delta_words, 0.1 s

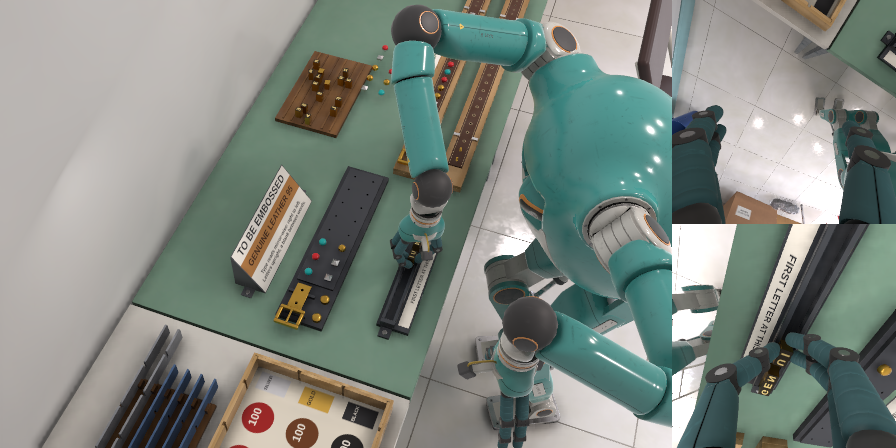R 159 1355 922, -7 100 2, -99 -7 -12, 7, tips 0 -13 145, 12 10 146, -12 13 147. L 258 1160 523, 0 100 0, -9 0 100, 126, tips 0 75 145, 12 -74 147, -12 -74 147. Base. Camera 1394, 0 80 60, 100 0 0

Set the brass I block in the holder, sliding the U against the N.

R right 3 away 10 tipaway 0 close 7t500503499i500500501m500495498 L right 0 B500500500
